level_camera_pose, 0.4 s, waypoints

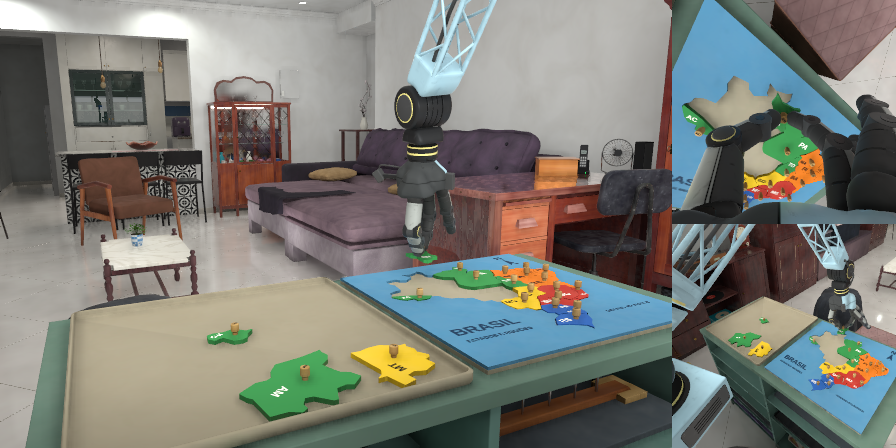R 173 244 1059, 3 99 14, 48 -14 87, 6, tips 0 -16 175, 30 101 173, 0 14 177, -30 108 171. Base. Camera 326, 0 19 98, 100 1 0
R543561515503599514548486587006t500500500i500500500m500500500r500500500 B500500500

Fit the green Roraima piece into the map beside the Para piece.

R542564515501600507533493594000t500510496i500497502m500484493r500501499
